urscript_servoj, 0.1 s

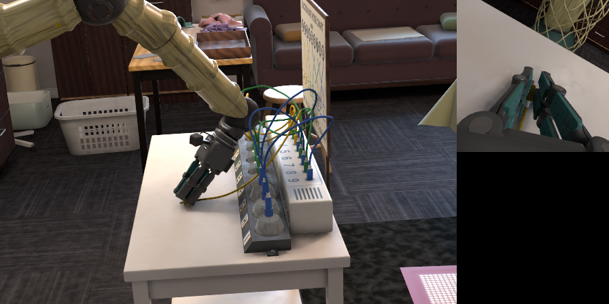R joints 113 17 22 78 -22 -81 19, 728 -225 830, -64 3 -77, 5 100 0, 13. Torso joints 621. Base. Camera 303 -1841 1515, 30 90 -33, 94 -33 -6
servoj([1.9717, 0.2890, 0.3757, 1.3658, -0.3877, -1.4122, 0.3276])
rq_move(226)
set_torso([0.621])
set_base([0.000, 0.000, 0.0000])

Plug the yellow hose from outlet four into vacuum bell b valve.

servoj([1.9677, 0.2896, 0.3758, 1.3657, -0.3889, -1.4097, 0.3267])
rq_move(239)
set_base([0.000, 0.000, -0.0001])
